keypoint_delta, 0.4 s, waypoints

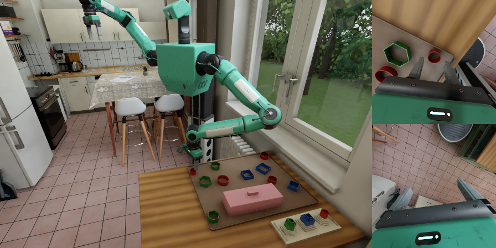R -556 48 1290, 0 100 0, 75 0 -66, 110. L 25 692 855, 0 100 1, -51 0 86, 48. Base. Camera 757, -1 45 89, 100 2 0

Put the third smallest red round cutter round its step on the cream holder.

R500500500501500499501500499 L500539501500500500500500500 B500500500
